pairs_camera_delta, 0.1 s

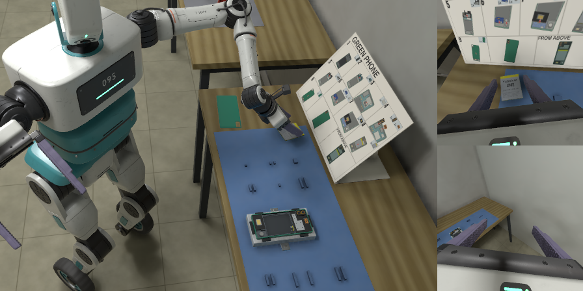R -300 121 758, 65 75 7, -69 63 -37, 128. L 257 -73 1495, 59 28 76, 40 72 -57, 74. Base. Camera 1102, 9 -65 -75

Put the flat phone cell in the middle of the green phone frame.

R: position x=+0 y=+0 z=+0 | L: position x=+0 y=+1 z=+7 rotation rx=-0.1 ry=-0.5 rz=-0.4 | base forward=+0 left=+0 turn_left=+0.0
